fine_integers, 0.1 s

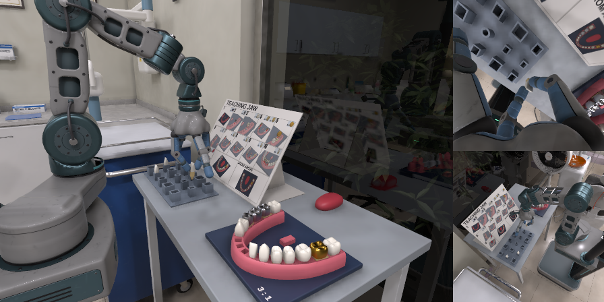R 412 150 113, 0 1 -100, -2 -100 -1, 160, tips 0 -126 136, 15 0 159, 0 125 137, -13 0 159. Base. Camera 142 -542 383, 46 83 -30, 87 -49 0
41227,15048,11327,-31360,383,-66,16040,0,-12592,13583,1451,0,15948,0,12497,13660,-1341,0,15928,0,0,0

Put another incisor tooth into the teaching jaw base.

40797,8385,11419,-31409,-28,51,16040,0,-12590,13585,346,0,15464,0,12531,13606,-122,0,15344,-2,0,-2
